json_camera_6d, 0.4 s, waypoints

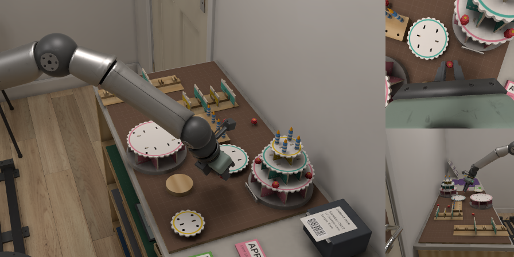R 80 121 1364, 33 50 80, 69 45 -57, 18. Base. Camera 1004, 1 -79 -62
{"arm": {"position": [0.080, 0.121, 1.364], "rotation": [0.645, -0.739, 0.193, 0.688, 0.452, -0.568], "gripper": 0.018}, "base": [0.000, 0.000, 0.000]}

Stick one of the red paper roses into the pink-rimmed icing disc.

{"arm": {"position": [0.003, 0.034, 1.388], "rotation": [0.309, -0.878, 0.365, 0.940, 0.223, -0.259], "gripper": 0.016}, "base": [0.000, 0.000, 0.000]}
